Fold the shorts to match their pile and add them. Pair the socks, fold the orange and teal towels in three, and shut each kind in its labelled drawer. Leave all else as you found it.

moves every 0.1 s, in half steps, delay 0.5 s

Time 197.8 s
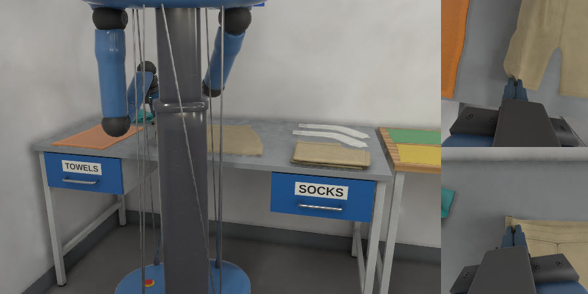C517 R465616785501587550600500498007e493562681 L432596690509593537597501474006e407584603

L500500500
hold
hold
hold
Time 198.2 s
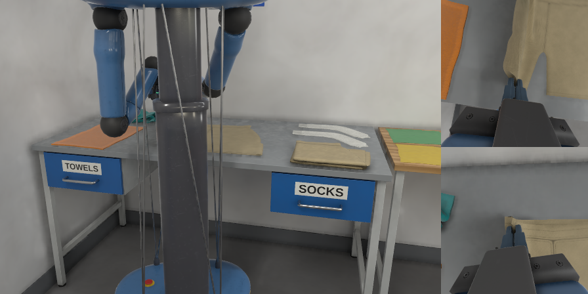C517 R467613785502587549600501494007e493562681 L440590688511589545597501474005e405583602

hold
B499499500
B497495500
B494487500
B490478500
B486470500
B483464500
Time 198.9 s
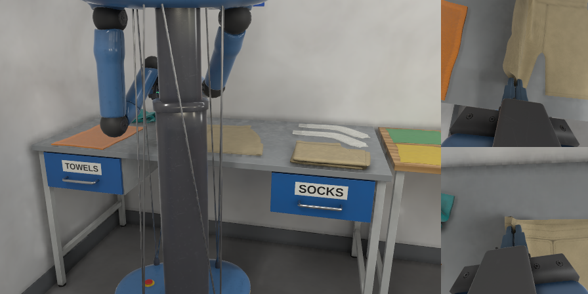C517 R467614785502587549600501494007e493562681 L440590688512589545596500474005e405583602

B481459500
B480457500
B479456500
B479457500
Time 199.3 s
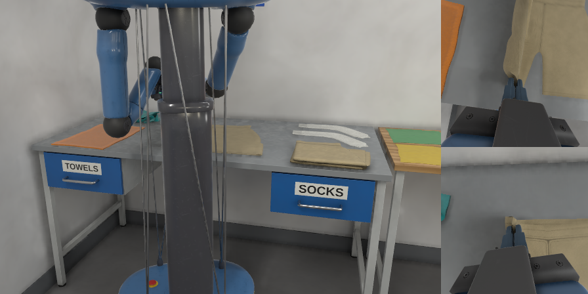C517 R471614783503587549600500494007e499562679 L444590686513589545596500474005e411583600

B480459500
B483462500
B485468500
B488475500
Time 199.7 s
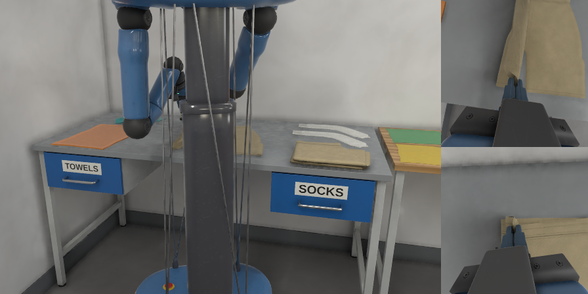C517 R491614778502587549600501494007e518562674 L464590681512589545596500474005e430583595

B492483500
B496491500
hold
hold
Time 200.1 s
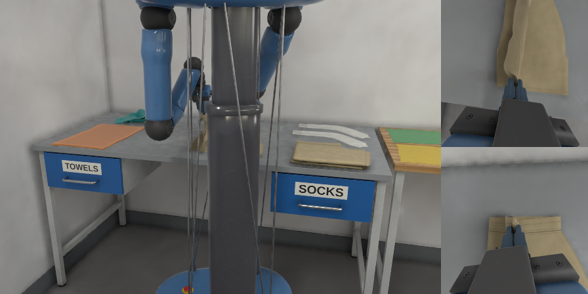C517 R511613772502587549600501494007e538562669 L484590675512589545596500474005e449583590

hold
hold
hold
hold
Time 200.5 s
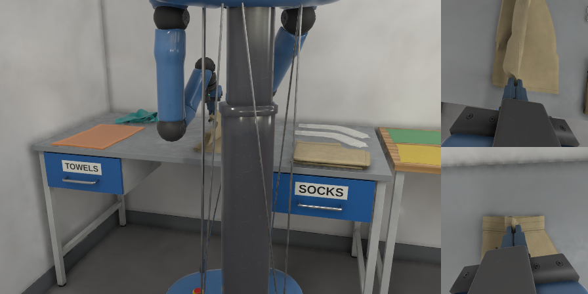C517 R520613770502587549600501494007e547562666 L494590673512589545596500474005e458583587

hold
hold
hold
hold
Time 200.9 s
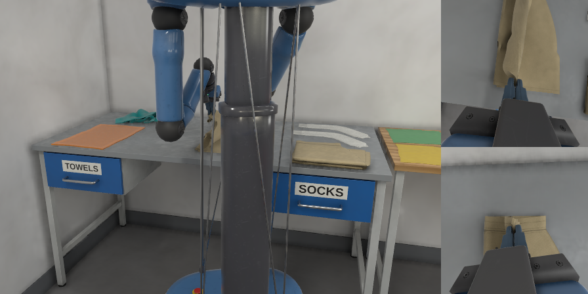C517 R519614770502587549600500494007e546562666 L492590673512589545596500474005e458583587

hold
hold
R502502500500500502500 L517508497496500501500
R502506500499502506500 L536518494491500503500
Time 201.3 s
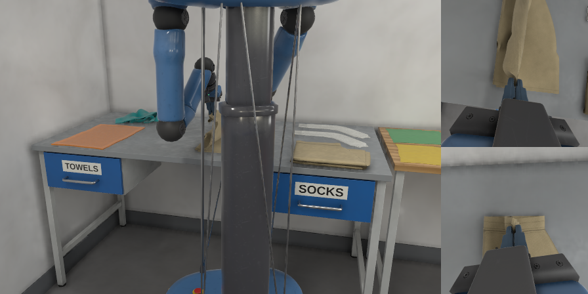C517 R520614770502587549600501494007e546562666 L493590673512589545596500474005e458583587

R506510501501502508500 L552530491489500502500
R506512501500502510500 L561540488485500504500
R508512501500502512500 L563544488485500504500
R508512501500504512500 L563546488485500504500
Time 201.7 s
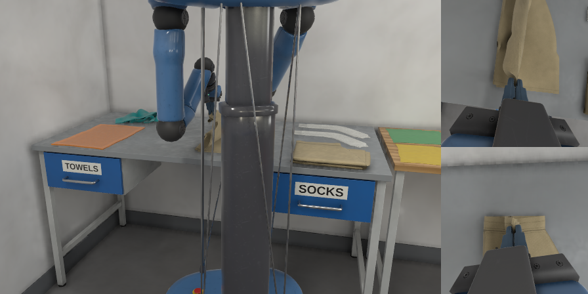C517 R520614770502587549600501494007e546562666 L493590673512589545596500474005e458583587

R506514501500504514500 L559548490483500503500
R506516501499504516500 L554550491482502501500
R506516501498504522500 L552554493480502499500
R506518501497504528500 L552556493478502498500
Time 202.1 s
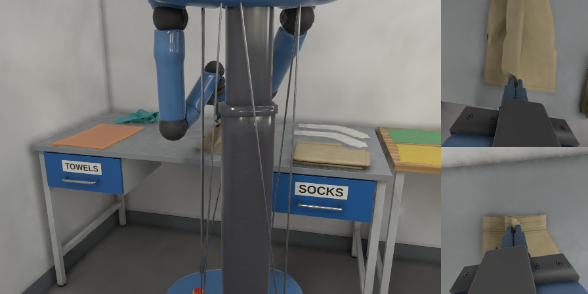C517 R520616770498587549600506493007e548563666 L503596671510592537597500474005e460584592

R506518501497504530500 L552558495476502498500
R506518501497504528500 L545560496478500498500
R506514501498504522500 L533548496482500499500
R504510501499504516500 L523532496488502498500
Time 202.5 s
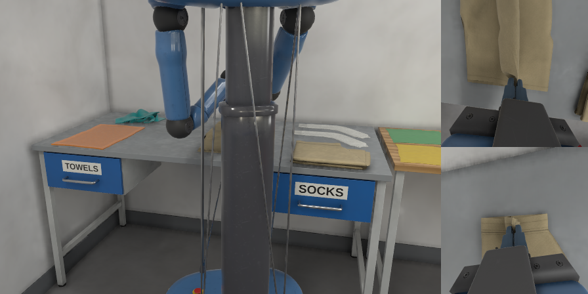C517 R522619770490587549598517490006e551564665 L516607669507597525596500474005e465583598

L511516498494500499500
R498500500500500502500 L502504498498500500500
hold
hold
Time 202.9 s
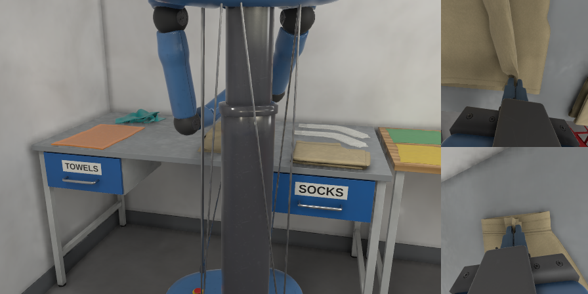C517 R523623771473584547592537487006e556565665 L527621668508599508596495474005e472582605

hold
hold
hold
hold
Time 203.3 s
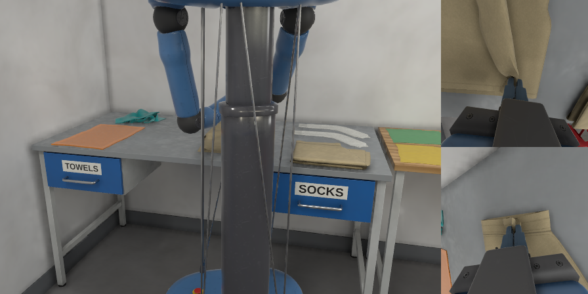C517 R524625771467582547589544485006e557565665 L530625668508600502596493474006e474582607

R500500498 L495502491
R501502496500500500504 L493504483498500498504
R505502497 L498502486
R509500497500500500522 L505500493497500495523
R515498496 L513500496495502491500
R517500495500500500532 L517500497496500489525
R517498495 L517498497498500489500
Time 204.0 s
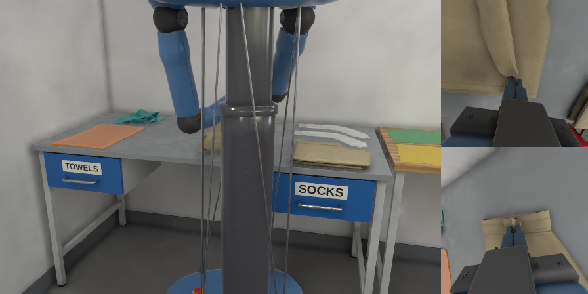C517 R524625770467582547589544485006e557565665 L530625667508600503596493474006e473582607

R517496495500500500513 L515496496498500489512
R515498494 L511498496497500491500
R511498498 L507500497497500495500
R504500499 L504500499498500498500
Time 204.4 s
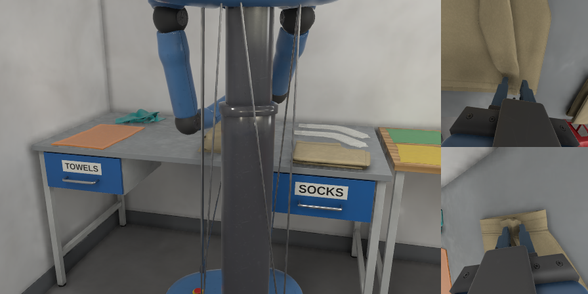C517 R526625770467582547589544485028e558566664 L531626665512599501596488473029e472582606

hold
hold
L500498498
hold
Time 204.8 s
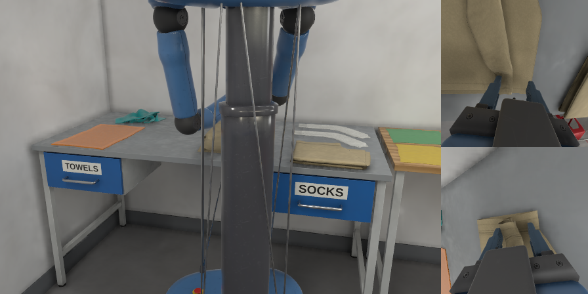C517 R529624769467582547589544485055e560568662 L534625664520598499595481474055e471582605

hold
hold
R515498496500500498500 L513500496499500494500
R532498491499502496500 L530498493498502489500
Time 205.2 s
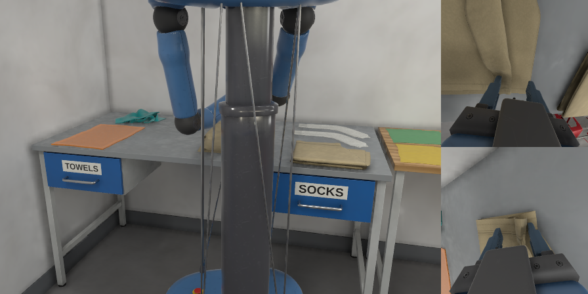C517 R530624768467582547589544485055e560568662 L535625664521598498594479474055e472582605

R547500486499502492500 L542496489496502485500
R556498483500502490500 L551496486495500481500
R558496481498502489500 L549494486496500477500
R558494483498502489500 L540492489496500477500
R556494481497502491500 L526492492495500481500
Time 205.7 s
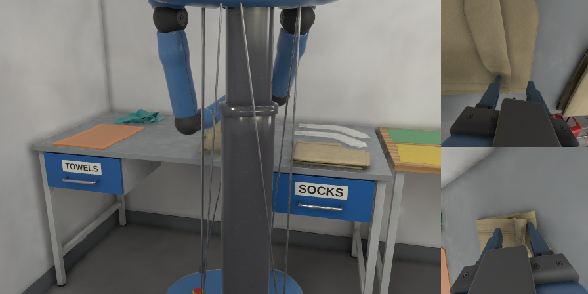C517 R531624768468582547589543485055e560568662 L536625664523597498594478474055e471582605

R554490481497502491500 L515492496498500486500
R552486480495502491500 L509490497499500492500
R550482480495502491500 L507486497501500494500
R550474480497502493500 L506482499503500496500
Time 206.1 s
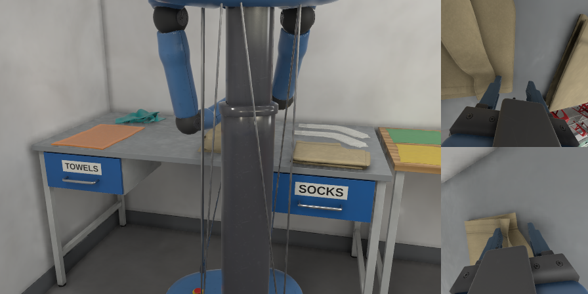C517 R543624765474585546591537483055e564571658 L546624661536593494590464474055e472582606

R548468480497502493500 L504480499503500496500
R546464479495502493500 L502476498503498496500
R542462479495502493500 L502476498503498496500
R533468483497500493500 L502480498
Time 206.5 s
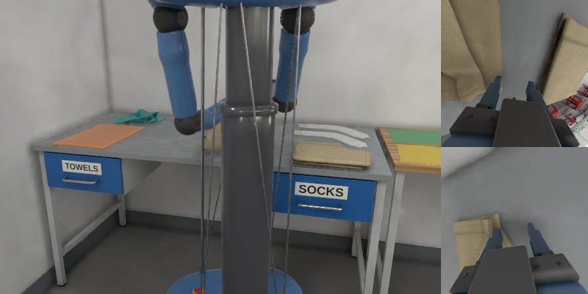C517 R555622760481587545593530481055e567573654 L550623660546589492585454475055e471582605

R522478490499500496500 L500484498500500498500
R511490494
hold
hold
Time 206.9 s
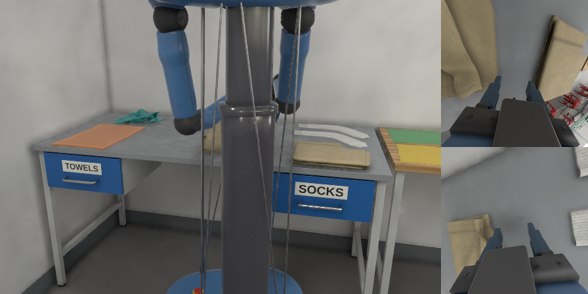C517 R566615756486589543595525479055e569574652 L551618660548587495584452475055e471582604

hold
B500501496
R500498500 B499505485
B498510470
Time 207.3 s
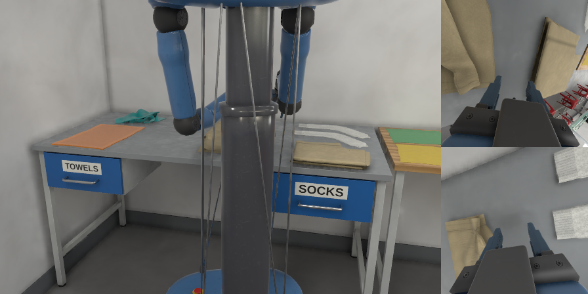C517 R571610753489590542595522478055e571574651 L552615659550587495583451475055e471582604

B498515455
B497519443
B497522436
B497523432
B497522432
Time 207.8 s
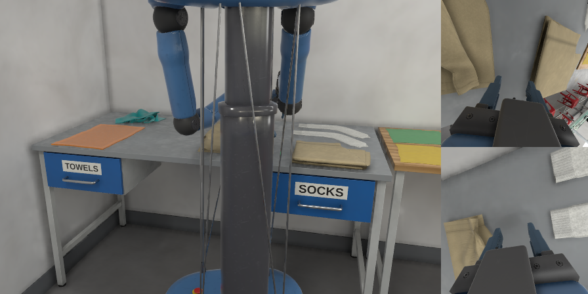C517 R573610752490590542595521477055e571574650 L552615659550587494583451473055e470582605

B497521436
B498518445
B498514456
B498510470
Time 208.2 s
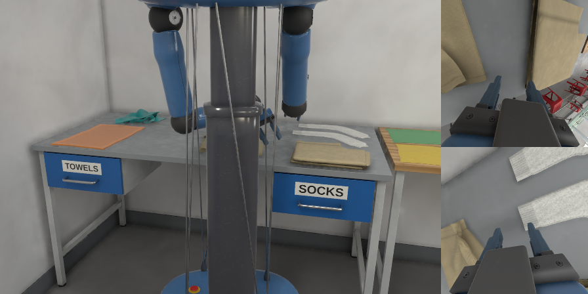C517 R593610738497590543590521461055e574574638 L557615649548587486577451460055e467582610

B499505485
hold
hold
hold
